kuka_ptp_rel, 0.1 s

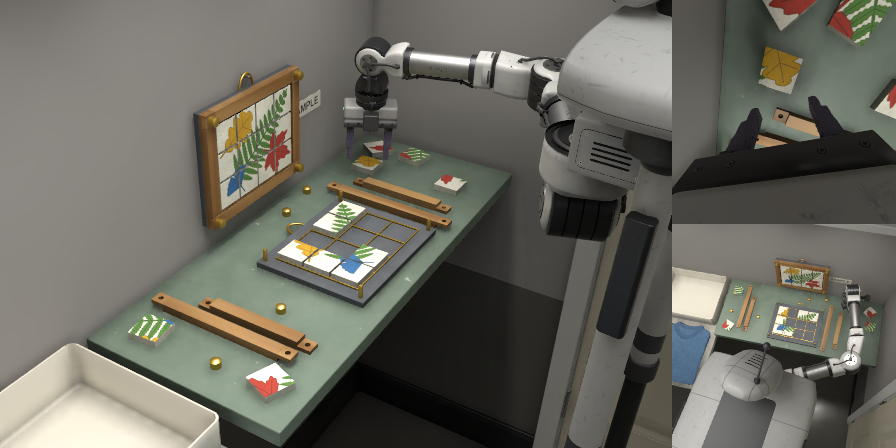R joints 66 97 -92 83 -87 87 -109, 785 -252 61, 5 -5 -100, -81 -59 -1, 66. Torso joints 615. Base. Camera -57 1033 827, 50 -69 -53, -81 -59 2

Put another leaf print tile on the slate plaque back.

PTP_REL {A1 -1.19, A2 -0.46, A3 -0.11, A4 -5.73, A5 -0.47, A6 -0.73, A7 -9.12}
